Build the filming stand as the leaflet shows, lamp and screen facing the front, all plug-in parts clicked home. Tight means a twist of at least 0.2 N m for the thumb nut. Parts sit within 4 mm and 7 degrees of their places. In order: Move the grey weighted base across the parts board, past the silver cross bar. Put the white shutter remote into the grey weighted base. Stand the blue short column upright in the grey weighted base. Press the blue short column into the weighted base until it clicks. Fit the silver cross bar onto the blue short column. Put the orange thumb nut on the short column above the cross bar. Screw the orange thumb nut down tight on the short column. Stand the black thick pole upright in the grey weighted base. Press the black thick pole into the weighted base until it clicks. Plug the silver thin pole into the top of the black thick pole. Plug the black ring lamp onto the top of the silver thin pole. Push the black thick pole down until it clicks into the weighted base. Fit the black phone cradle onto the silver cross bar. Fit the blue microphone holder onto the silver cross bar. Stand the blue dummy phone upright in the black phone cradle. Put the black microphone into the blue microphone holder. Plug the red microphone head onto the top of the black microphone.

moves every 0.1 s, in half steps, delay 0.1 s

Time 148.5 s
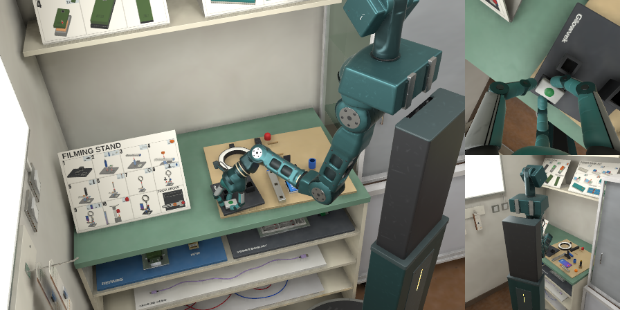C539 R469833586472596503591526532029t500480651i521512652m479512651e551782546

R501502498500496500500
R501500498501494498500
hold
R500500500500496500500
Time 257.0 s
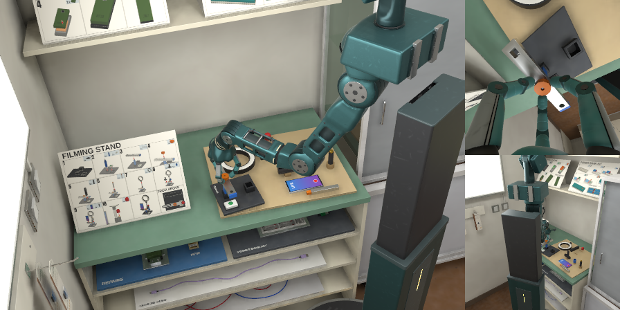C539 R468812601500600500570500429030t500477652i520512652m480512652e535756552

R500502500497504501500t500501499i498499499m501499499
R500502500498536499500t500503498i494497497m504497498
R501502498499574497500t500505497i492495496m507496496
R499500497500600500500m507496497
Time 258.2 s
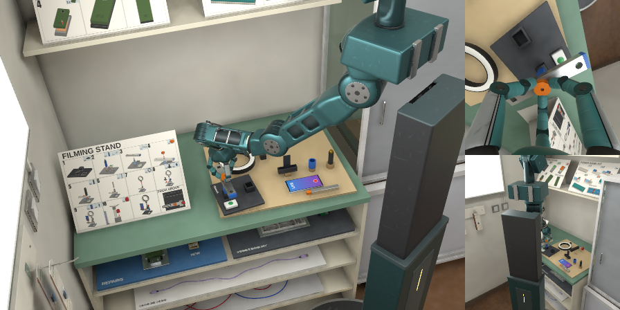C539 R468813601499600500427499431024t500480651i518510652m483510651e514740559

R500498500500552500500
R502498501500526500500t500506498i493496497m506496497
R502498501500510500500t500507497i492495496m507495497
Ri491495496m507495497
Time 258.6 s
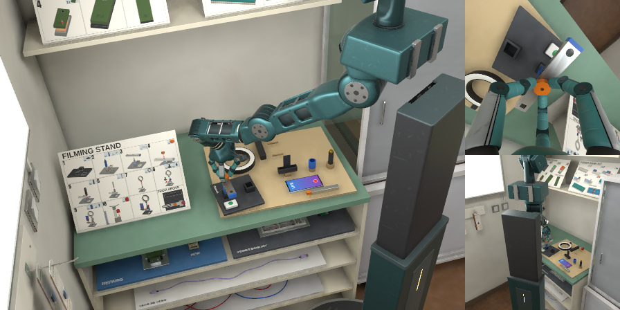C539 R468813601500600500409500458024t500479652i518510652m483510651e506730564

Rt500508497m508495496
Rm508495496
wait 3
R502498501
hold
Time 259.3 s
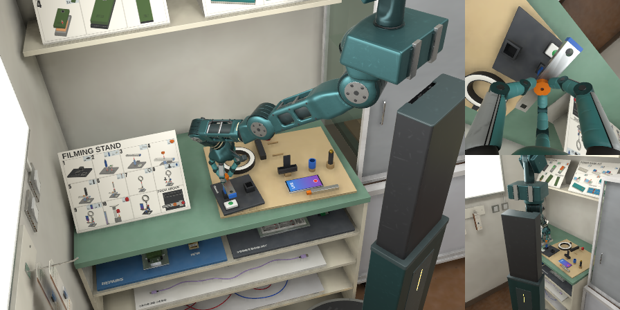C539 R468813601500600500409500458024t500479652i518510652m483510651e506729565

hold
R502498501500496500500t500505498i494496497m505496498
R502498501500486500500t500501499i498499499m502499499
R502498501500458500500t500499500i501500500m499500500
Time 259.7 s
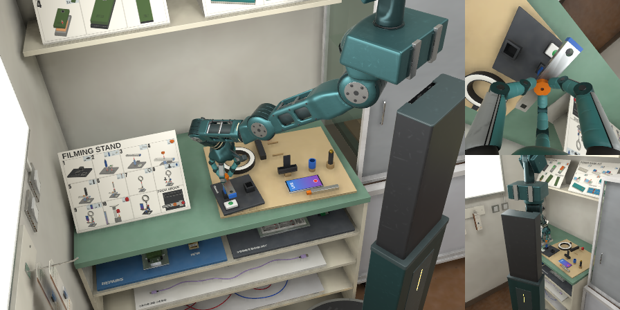C539 R468813601500600500409500458024t500479652i518510652m483510651e506729564

R502498501500428500500t500499500m499501500
R502498501500406500500t500498500i501501500m498501500
R501500498500396500500
R501502498500390500500
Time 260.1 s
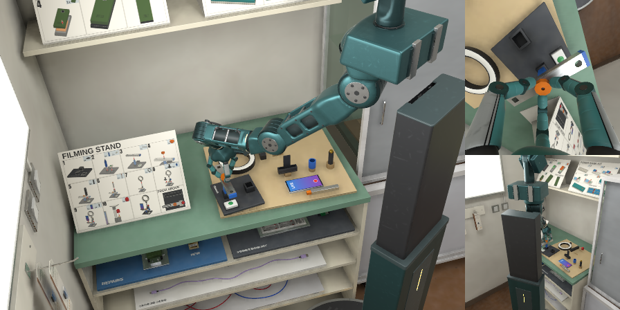C539 R468812601500600499436499423028t500478652i520511652m481511652e515741558

R501502498499388502500
R500500500501388503500i501501500
R500500500501388503500t500499501m499501501
R502500501502414501500t500503501i497498501m503498501
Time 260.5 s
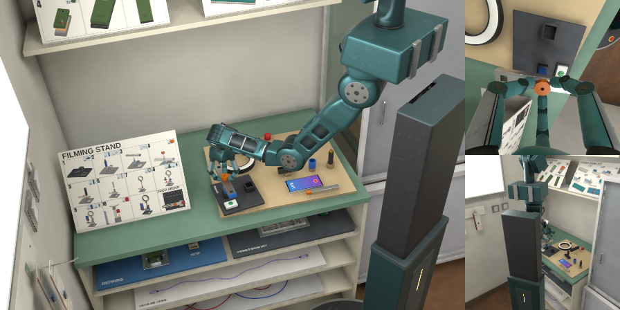C539 R468812601500600499509499400030t500476652i520512652m480511652e528752553

R502500501502452501500t500504501
Rt500505500i496498500m504498500
R500502500499502502500t500503498i496498497m504498497
R500502500497534501500t500506496i492495495m509495495
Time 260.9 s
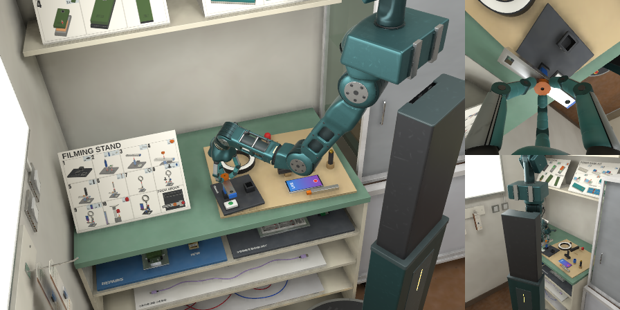C539 R468812601500600500549500413026t500479653i519511653m481511653e534755552

R500502500498574499500t500507496i490494494m511494494
R500500500499602497500t500510495i488493493m514492493
R500500500501612498500t500516492i481489489m521488488
R499500502501614498500t500520490i477486486m525485484
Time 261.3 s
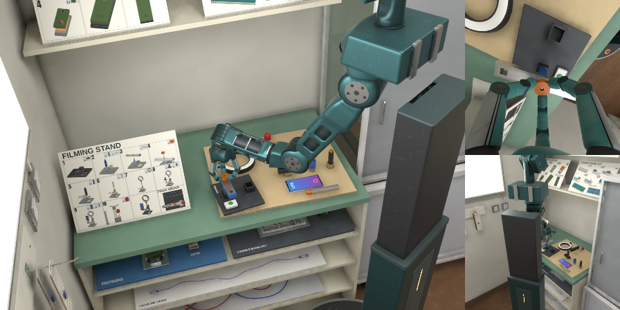C539 R468812600500600499508499400024t500480652i517510651m482510652e528752553

R499498502501614498500t500520490
R502498501500608500500i477486485
R502498501500600500500
R500498500498586499500i475485484
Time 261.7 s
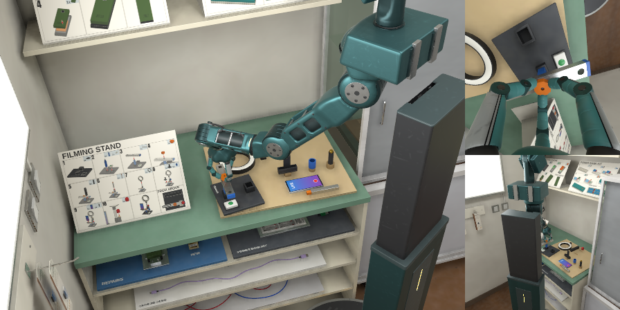C539 R468812601499600500435499424022t500481651i517510651m483510651e515741558

R501498498499558497500
R501498498501530498500
hold
Rt500517491i475485485m523487486
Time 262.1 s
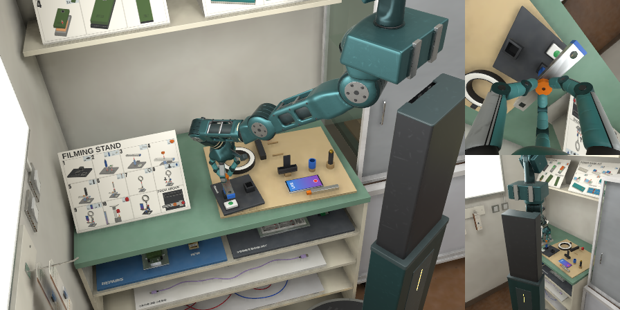C539 R468812601500600500410500457022t500482651i518511651m484509651e506729565

hold
hold
R499498497500498500500t500512494i482489490m516491491
R499498497500490500500t500504499i494497498m505497498
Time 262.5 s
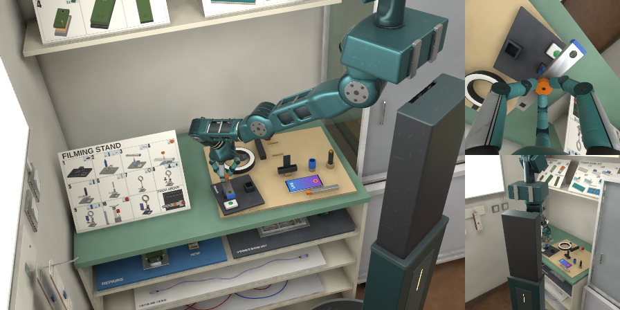C539 R468812601500600500410500457022t500482651i518511652m484509651e506728565

R499498497499460502500t500499500i501500500m499500500
R499500497499430502500t500499500m499501500
R502500496502408501500t500498499i501501499m499501499
R501500498502396501500t500498500i501501500m498501500
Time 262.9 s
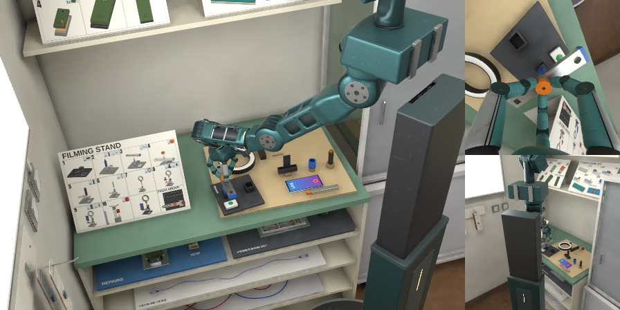C539 R468812601500600499430499429026t500480652i520512652m482510652e511737561

R503500499502390501500i501501500
R502500501502388501500t500499500
R502500501500388500500
R502500501500390500500t500499501m499501501
